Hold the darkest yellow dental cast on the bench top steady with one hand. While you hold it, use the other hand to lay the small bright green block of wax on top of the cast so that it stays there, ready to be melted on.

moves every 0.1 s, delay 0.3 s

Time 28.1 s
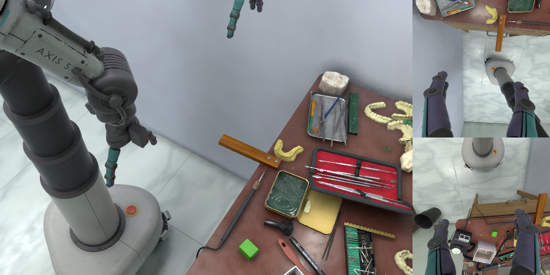C552 R469623339500600500554500584083t500450596i508549597m492549597e434538329 L517604406500600500446500416083t500550596i508451597m492451597e476525415

hold
R502498499502502500500t500504500i500496500m500496500 L501499499498497500500t500496500i500504500m500504500
R505496497504506500500t500507500i500493500m500493500 L504498497495493499500t500493500i500507500m500507500
R508493495507510500500t500510500i500490500m500490500 L506497494491490499500t500490500i500510500m500510500
R510491494510512500500t500510500i500490500m500490500 L507496493489488499500i500501500m500501500
R512490494511514500500t500509500i500490500m500490500 L508496493489486499500t500488502i500509502m500509502
R513490493511515500500t500507500i500489500m500489500 L508496493488486499500t500503500i500501500m500501500
R513490493511515499500t500506500i500496500m500496500 L508497493488486499500t500502499i500503499m500503499
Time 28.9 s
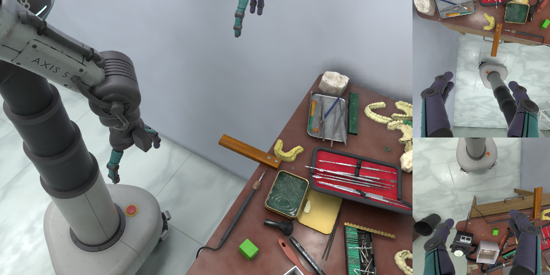C552 R473620337500599510565492576067t500460596i508539597m492539597e433539324 L520603403502599489458490410070t500540596i508459597m492459597e477525419

R512490493511514499500t500505500i500496500m500496500 L508497493488486499500t500501499i500501499m500501499
R512490493510514500500t500501500i500499500m500499500 L508496492488486499500t500491500i500505500m500505500
R512490494510514500500t500507500i500490499m500490499 L508496492489485499500t500473497i500519499m500519499
R512490494511515500500t500498500i500499500m500499500 L508496493489486499500t500500499i500500499m500500499
R512490493511515500500t500500499i500499500m500499500 L507496493488486499500i500495499m500495499
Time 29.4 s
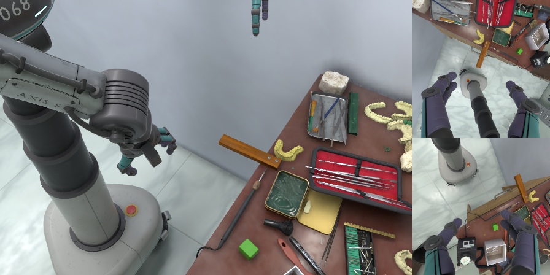C552 R480615334506595529582479553050t500469597i508530597m492530597e430544316 L524601399509594468482470406062t500537597i508464597m492464597e479526425

R512490493511514500500t500504499i500497499m500497499 L507497493488486499500t500514500
R512490493511514499500t500503500i500501500m500501500 L508497492488486499500
R512490494511514499500t500501500 L508497492488486499500i500498500m500498500
R512490494511515500500 L507496493489485499500
R512490494511515500500 L507496493489486498500
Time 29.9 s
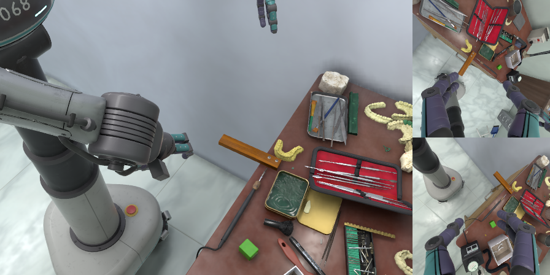C552 R487609330517588545593470523041t500473596i508525597m492525597e429548312 L529600395522585453506450413061t500537596i508464596m492464596e480527431

R512490494511514500500 L508496492488486498500
R512490493510514500500 L508497492488486499500
R512491493510515500500 L508497492488486499500
R512491494511515499500 L507497492488486499500
R512490494511514499500 L507497492489486499500
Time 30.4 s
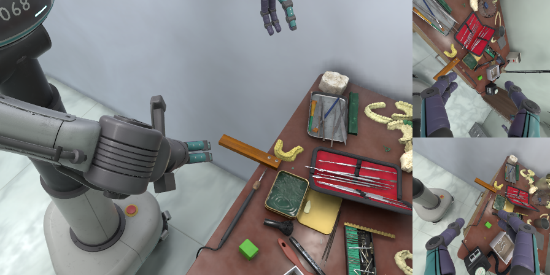C552 R494604327530577555595469491044t500472596i508527597m492527597e429552310 L534598390538573443526433431063t500538596i508463597m492463597e482531439

R512490494511514500500 L507497493490487499500
R512490494511515500500 L506497493491489499500
R512490494511515500500 L504498496493492499500
R512490494511514500500
R512490494511514499500
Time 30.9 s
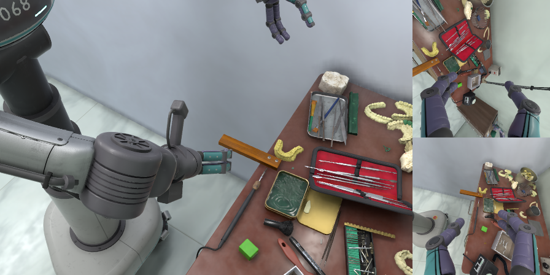C552 R501598324547565559588474460044t500472596i508527597m492527597e428554309 L538596386553561441539421454063t500538596i508463597m492463597e485539447

R512490494510515499500
R512490494510515500500
R512490495511514500500
R512491495511514500500
R512491495511514500500
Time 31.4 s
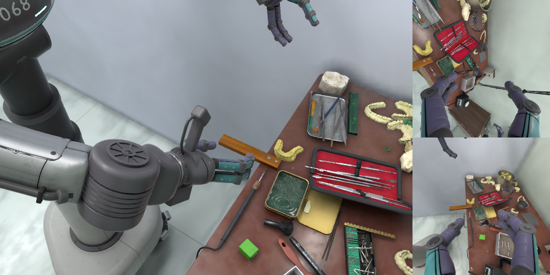C552 R508593320563553556573485433044t500472596i508527597m492527597e428555308 L538596386555559441540419457063t500538596i508463597m492463597e486542449

R511491495510513499500
R508492496508511499500
R505495498505507500500
R502498499
hold
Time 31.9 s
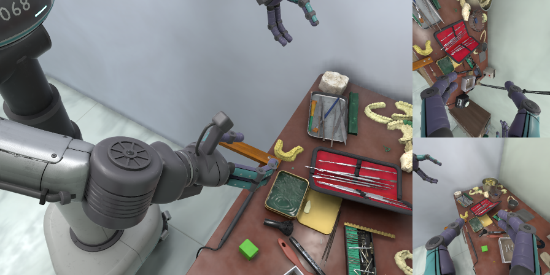C552 R514588317576543548554499416044t500472596i508527597m492527597e428556308 L538596386555559441540419457063t500538596i508463597m492463597e486541449

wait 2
R500502500 L500502500
R500506500e500507499 L500506500e500505498
R500510500e499511499 L500510500e499509498
R499513500e499514500 L499513500e499513499
R499516501e500517500 L499517500e499517500
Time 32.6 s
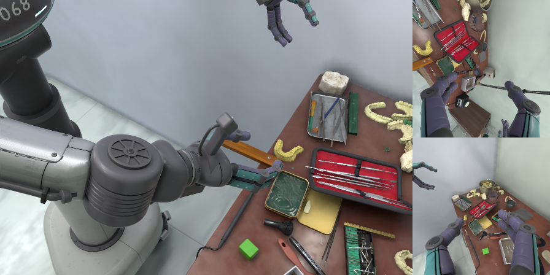C552 R515588317577542547552500415044t500472596i508527597m492527597e429557308 L538596386555559441540419457063t500538596i508463597m492463597e486543449

R500520501e500521500 L500521500e500521500
R500524500e500523500 L500524500e501524501
R500527500e501525499 L500527500e502527502
R500524500e500523500 L500524500e501524501
R500522500e500521500 L500521500e500522501
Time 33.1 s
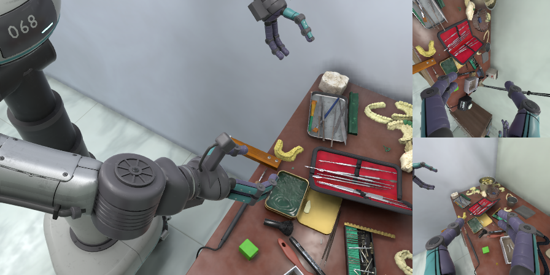C552 R515598317577542547552500415044t500472596i508527597m492527597e428567308 L538606386555559441540419457063t500538596i508463597m492463597e486553449

R499519500e500520500 L499519500e500520500
R499519500e499520500 L499519500e500520500
R500520500e500521500 L500520500e500520500
R500520500e500520500 L500520500e500520500
R500519500e500519500 L500519500e500519500
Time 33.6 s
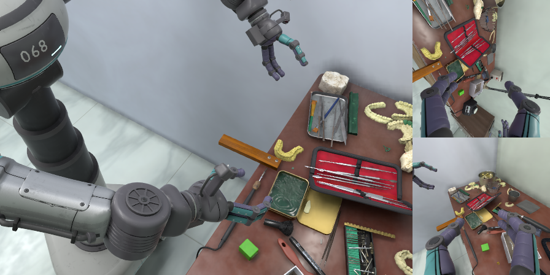C552 R514610317577542547552500415044t500472596i508527597m492527597e428579308 L538619386555559441540419457063t500538596i508463597m492463597e486565449

R500518500e500518500 L499518500e500519500
R500518500e500518500 L500518500e500519500
R499519500e500519500 L500519500e500519500
R499519500e499519500 L500519500e499519500
R500520500e500521500 L499521500e500521500
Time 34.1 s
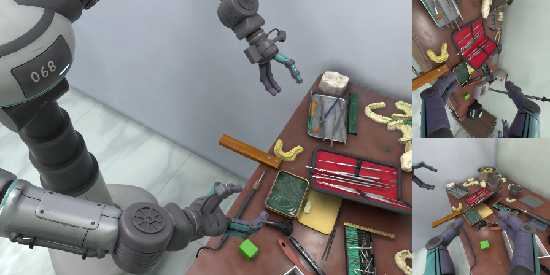C552 R515621317577542547552500415044t500472596i508527597m492527597e429590308 L538629386555559441540419457063t500538596i508463597m492463597e486576449

R500520501e500521500 L499520501e500520500
R500519501e500520500 L500519500e500519500
R500519500e500519500 L500519500e500519500
R500519500e500519500 L500519500e500519500
R499518500e500519500 L500518500e499519500
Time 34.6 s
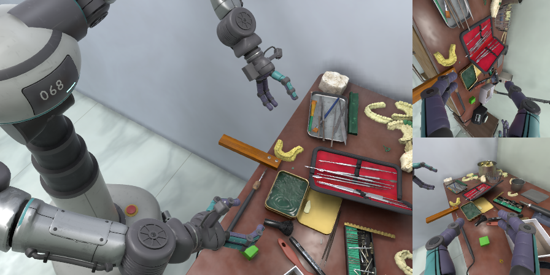C552 R515632317577542547552500415044t500472596i508527597m492527597e429601308 L538640386555559441540419457063t500538596i508463597m492463597e486587449

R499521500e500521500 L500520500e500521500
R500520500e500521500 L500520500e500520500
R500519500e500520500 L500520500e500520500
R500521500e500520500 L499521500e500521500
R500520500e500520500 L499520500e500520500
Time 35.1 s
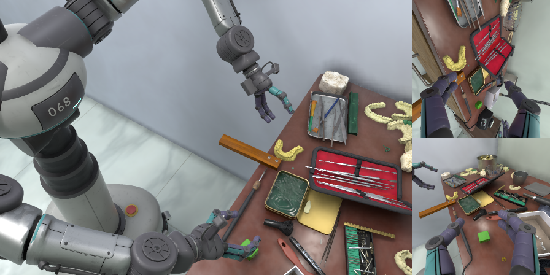C552 R514643317577542547552500415044t500472596i508527597m492527597e429612308 L538651386555559441540419457063t500538596i508463597m492463597e486597449

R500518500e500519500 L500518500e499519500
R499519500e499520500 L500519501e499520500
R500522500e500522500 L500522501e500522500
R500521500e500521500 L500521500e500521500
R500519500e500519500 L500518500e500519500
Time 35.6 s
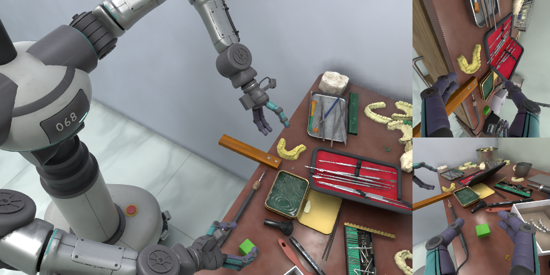C552 R514654317577542547552500415044t500472596i508527597m492527597e429623308 L538662386555559441540419457063t500538596i508463597m492463597e486608449

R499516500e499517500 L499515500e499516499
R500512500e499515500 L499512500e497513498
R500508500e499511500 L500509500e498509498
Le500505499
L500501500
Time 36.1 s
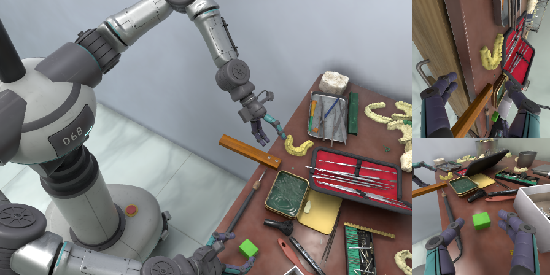C552 R514664317577542547552500415044t500472596i508527597m492527597e428633308 L538672386555559441540419457063t500538596i508463597m492463597e486618449

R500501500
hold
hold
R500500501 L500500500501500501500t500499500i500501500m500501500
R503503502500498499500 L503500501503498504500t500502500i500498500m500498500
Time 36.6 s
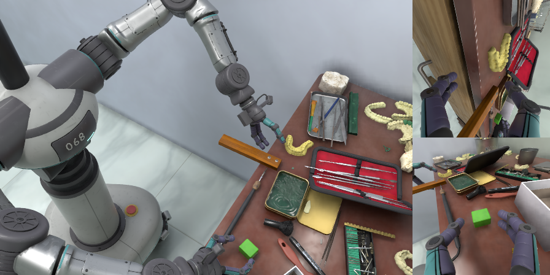C552 R515665317577542547552500415044t500472596i508527597m492527597e428634308 L538674386555559441540419457063t500538596i508463597m492463597e485619448

R506506504501496499500 L507500503506496507500
R508508505501495499500 L509499504509496509500
R507509505500496499500 L511498504510495510500
R505509504 L511497504509495509500
R504507503t500502500i500498500m500498500 L509498503508496508500
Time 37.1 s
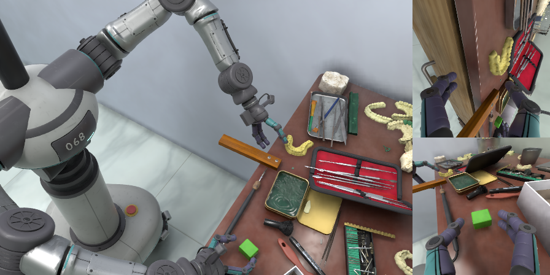C552 R516667318576541551555500417044t500472596i508527597m492527597e432638311 L540674387553566447548425454066t500539596i508462597m492462597e484610436

R502504502t500505500i500495500m500495500 L504506501505497505500
L500513500
Rt500505500i500495500m500495500 L496510499
Rt500505500i500495500m500495500 L493504498
Rt500505500i500495500m500495500 L490500497
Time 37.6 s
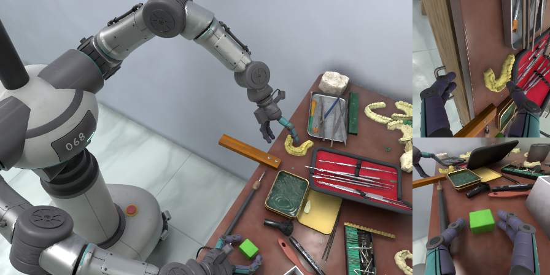C552 R519671320575541552558500418039t500475596i508525597m492525597e434642313 L544675388546579460560439448066t500539596i508462597m492462597e482608417

Rt500505500i500494500m500494500 L489500497
Rt500503500i500494500m500494500 L488500498
Ri500498499m500498499 L487500500
Rt500508498i500496498m500495498 L488500501
R500499500t500513496i500493498m500492498 L488500502
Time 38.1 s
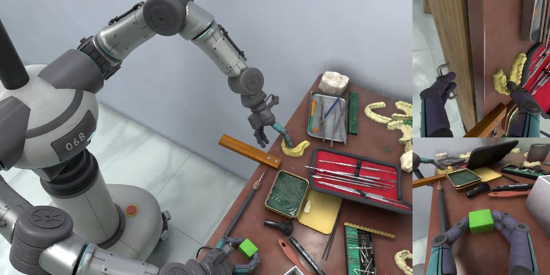C552 R519671320575541552557500418028t500480596i508518597m492519597e434642313 L540677387546579460560439448067t500540596i508462597m492462597e480606419

R500494500t500515495i500490497m500490497 L488500504
R499487501 L489499504
R499480504i500489497m500489497 L490500505t500498500
R500476510500501500500 L492500504
R503480523500503500500 L495500503t500499500
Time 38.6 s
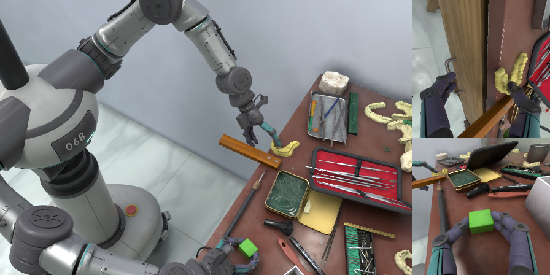C552 R519669320575541552557500418026t500481596i508518597m492518597e434640313 L533677388546579460560439449068t500541596i508462597m492462597e479604425

R507488536500504500500 L498499501
R510494547500505500500 L501492500
R511497553501506500500 L502486500
R510498554501506500500 L501489500
R511498553500505500500 L500496500
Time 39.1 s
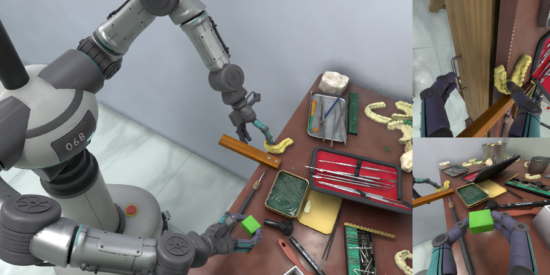C552 R521660332577541549554499416025t500481596i508518597m492518597e434630316 L531676389546579460560439448067t500540596i508462597m492462597e477602427

R510498549500505500500
R508498542500505500500
R505499530
R504499518500502499500
R502500508
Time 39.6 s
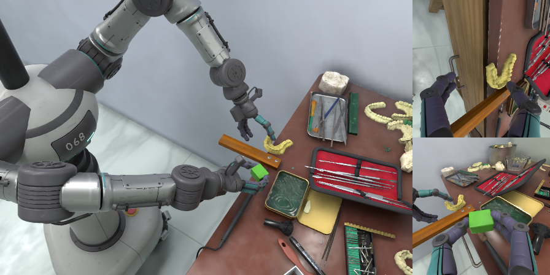C552 R526659360582541541545500411025t500481596i508518597m492518597e440625331 L531673389546579460560439448067t500540596i508462597m492462597e475600424

R500500502500500500500
hold
hold
R500499500 L500500500497500496500t500498500i500502500m500502500
L500500501493500493500t500495500i500506500m500506500
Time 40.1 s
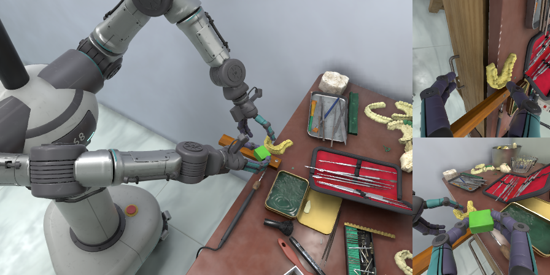C552 R528659366583541539542500409025t500481596i508518597m492518597e441625335 L531673389546579460560439448067t500540596i508462597m492462597e475600424

L501500502491501490500t500492500i500509500m500509500
L501500501490501488500t500490500i500511500m500511500
L501500501489500487500t500491500i500511500m500511500
L501499501489499487500i500511500m500511500
L502499501489499487500t500495500i500505500m500505500
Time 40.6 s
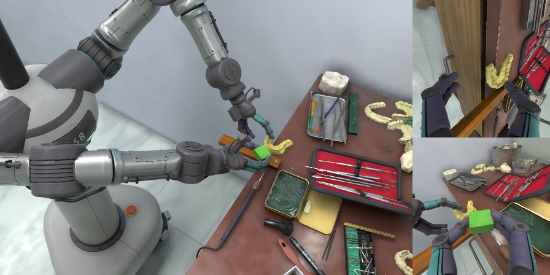C552 R528659366583541539543500410025t500481596i508518597m492518597e441625335 L531673390554569452552428455054t500534596i508468597m492468597e481611447

L502500501488500487500t500494500i500505500m500505500
L501500502488500487500t500496500i500504500m500504500
L502500502489500487500t500495500i500504500m500504500
L502500501489500487500t500497500i500501500m500501500
L502501501489500487500t500494499i500504499m500504499
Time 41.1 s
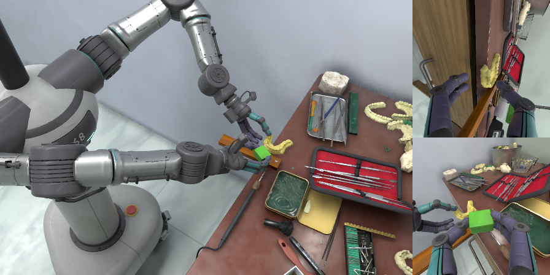C552 R528659366583541539543500410025t500481596i508518597m492518597e441625335 L533673390568542441532409473033t500524596i508479597m492479597e483634463

L501501501490500487500t500499500i500501500m500501500
L502500500491500488500t500498500i500502500m500502500
L504500498494501493500i500499500m500499500
L506500496
L504500497i500499500m500499500
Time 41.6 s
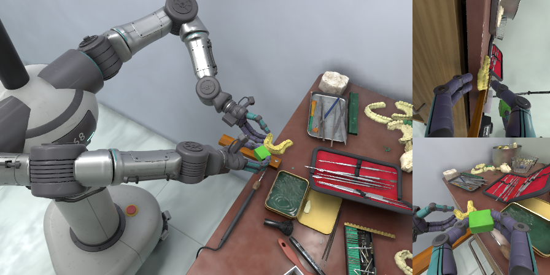C552 R528659366583541539543500410025t500481596i508518597m492518597e441625335 L534673391575513436510401492024t500518596i508483596m492483596e483644465

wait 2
Lt500499500i500501500m500501500
Lt500495500i500504500m500504500
hold
Lt500496500i500504500m500504500
Lt500496500i500504500m500504500
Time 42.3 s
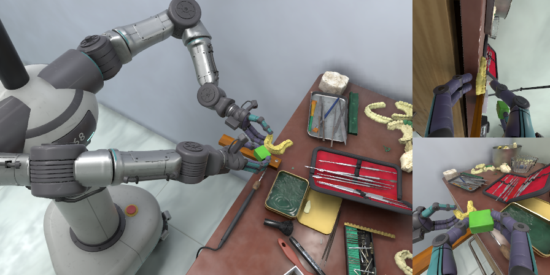C552 R528659366583541539543500410025t500481596i508518597m492518597e441625335 L536673389575508435506400495022t500517596i508483596m492483596e484644463

Lt500496500i500504500m500504500
Lt500496500i500504500m500504500
Lt500496500i500504500m500504500
Lt500499500i500501500m500501500
Lt500493497i500505498m500505498
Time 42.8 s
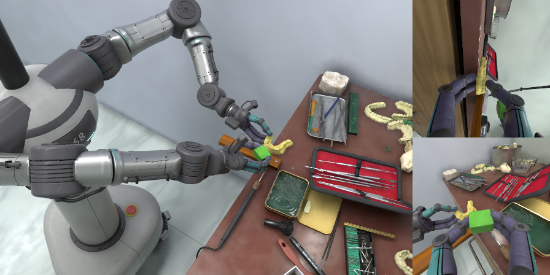C552 R528659366583541539543500410025t500481596i508518597m492518597e441625335 L536673389575508435506400495010t500510596i508489597m492489597e484644463

Lt500486492i500510495m500510495
Lt500482489i500514493m500514493
hold
Li500514494
Lt500484491
Lm500514494
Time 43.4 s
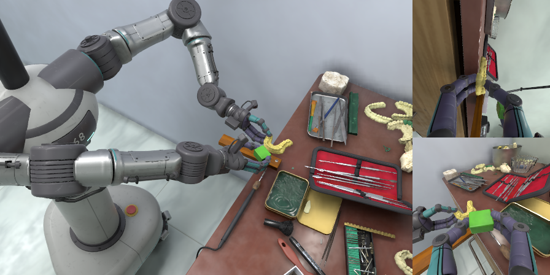C552 R528659366583541539543500410025t500481596i508518597m492518597e441625335 L536673389575508435506400495006t500508595i508491596m492491596e484644463

hold
hold
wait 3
R500501505 L500499499499503500500
R500503510 L500499499499506500500
R501504515 L500500500500508500500
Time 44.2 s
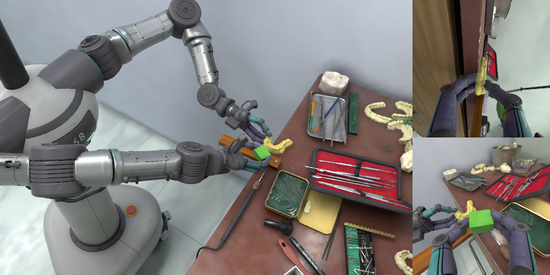C552 R528659366583541539543500410025t500481596i508518597m492518597e441625335 L536673389575508435506400495006t500508595i508490596m492491596e484644463

R501504517499499501500 L500500499500510499500
R502505519 L500500499500510499500
R503505517 L500499499500509500500
R504505513 L500499499500509500500
R505504509e504510508 L500500499500508500500
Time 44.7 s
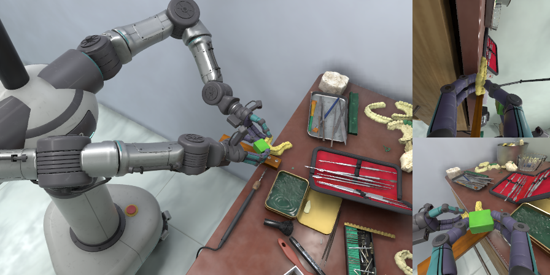C552 R529661374582542539543500410025t500481596i508518597m492518597e443626342 L536673389564507424504400495006t500508595i508491596m492491596e483645465

R505504507500499500500e505514503
R506504505e503516501
R506503504e504517501
R506503502500501500500e502517500
R504502499
